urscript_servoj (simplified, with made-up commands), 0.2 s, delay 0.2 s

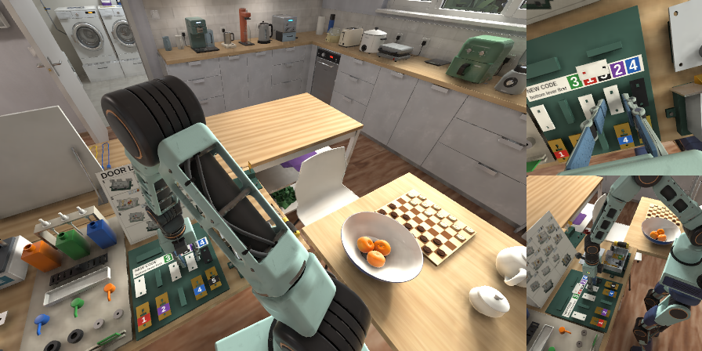R joints -30 45 0 114 1 22 22, 409 219 44, -1 0 -100, 12 -99 0, 37. Torso joints 430. Base. Camera -3 104 771, 67 -27 -69, -37 -93 0
servoj([-0.5177, 0.7799, 0.0037, 1.9810, 0.0097, 0.3870, 0.3917])
rq_move(186)
set_torso([0.430])
set_base([0.000, 0.000, 0.0000])

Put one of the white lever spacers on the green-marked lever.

servoj([-0.5184, 0.7975, 0.0035, 1.9778, 0.0099, 0.3707, 0.3918])
